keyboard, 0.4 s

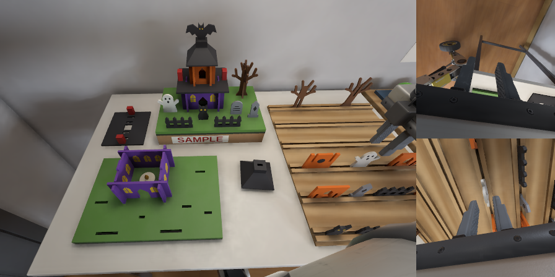R 387 334 261, 0 100 0, 3 0 -100, 24. L -468 270 84, 0 100 0, -4 0 100, 34. Base. Head -17 50. Camera 437, 0 77 64, 100 0 0

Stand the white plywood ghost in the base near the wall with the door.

R> f27
